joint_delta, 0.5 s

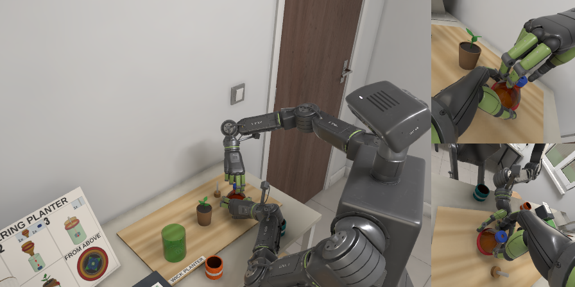R joints 89 37 -106 60 -47 86 68, 504 -232 110, 1 1 -100, -61 80 0, 57, tips 15 11 124, 24 82 125, 6 82 126, -10 41 66, -21 40 59. L joints 38 -7 -81 73 -29 -59 153, 499 -222 45, 45 -77 -46, -86 -51 2, 85, tips 15 3 125, 23 -96 126, 6 -97 125, -10 -41 65, -22 -39 60. Torso joints 458. Base. Camera 58 805 982, 40 -76 -52, -88 -47 1

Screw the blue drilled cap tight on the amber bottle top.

R522343438403349719033501t500500500i500500500m500500500r500500500l500500499 L502500501509505494493476t500489501i500508500m500507500r500501499l501499498 T495 B500500500
